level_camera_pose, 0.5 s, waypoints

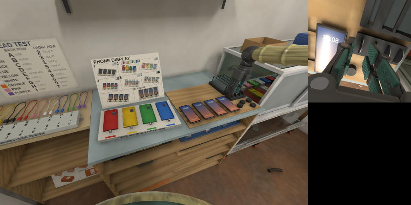R 519 463 672, 0 100 -1, 95 1 32, 26. Base. Camera 1392, 0 65 76, 100 0 0
R630616418500600499595501532026 B500500500

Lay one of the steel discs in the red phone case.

R630622419500600501595500532026
